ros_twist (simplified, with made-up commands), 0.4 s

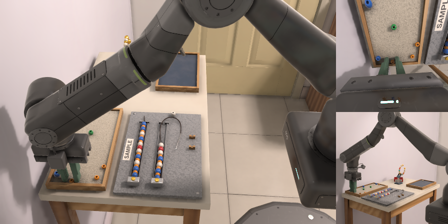R 707 108 17, 0 0 -100, -100 -3 0, 18. Base. Camera 443 575 637, 6 -75 -66, -100 -7 0

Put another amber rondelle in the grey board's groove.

twist: {linear: {x: 0.000, y: 0.001, z: -0.002}, angular: {x: 0.00, y: 0.00, z: -0.02}}
gripper: {position: 0.009}
cmd_vel: {linear: {x: 0.000, y: 0.000}, angular: {z: 0.000}}
